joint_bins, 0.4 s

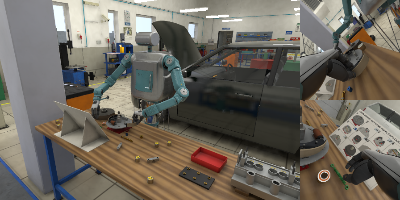R joints 29 35 -41 87 42 -44 8, 519 -190 80, 5 13 -99, 91 41 10, 18, tips 15 31 125, 24 63 125, 6 63 126. L joints 29 38 -40 78 105 -66 -87, 410 165 90, 0 -35 -93, 0 93 -35, 1, tips 15 -39 125, 23 -55 126, 6 -56 125. Torso joints 420. Base. Camera 1418 1070 715, -75 -58 -31, -61 79 1

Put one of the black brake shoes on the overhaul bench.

137 140 116 132 184 138 70 49 128 128 128 128 128 128 128 128 128 119 131 134 111 135 121 103 0 128 128 128 128 128 128 128 128 128 128 128 128 128
